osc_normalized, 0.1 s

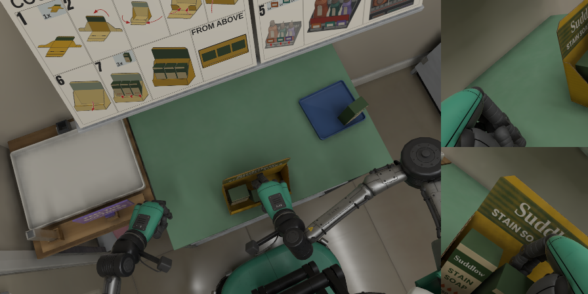R 416 4 92, 26 -2 -96, 96 -10 26, 30, tips 16 23 124, 24 68 126, 7 68 125, -10 43 56, -22 42 51. L 459 260 120, -4 -30 -95, -83 55 -14, 0, tips 21 -44 80, 18 -47 124, 6 -44 74, -10 -40 66, -23 -39 60. Base. Camera 327 168 1134, 24 -11 -97, -42 -91 0

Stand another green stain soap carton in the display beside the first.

[0.000, 0.000, 0.000, 0.000, 0.000, 0.000, 0.35, 0.000, 0.000, 0.000, 0.000, 0.000, 0.000, 0.000, 0.000, 0.000, 0.000, 0.000, 0.000, 0.000, 0.000, 0.000, 0.000, 0.000, 0.000, 0.000, 0.000, 0.000, 1.00, 0.000, 0.000, 0.000, 0.000, 0.000, 0.000, 0.000, 0.000, 0.000, 0.000, 0.000, 0.000, 0.000, 0.000, 0.000, 0.000, 0.000, 0.000]
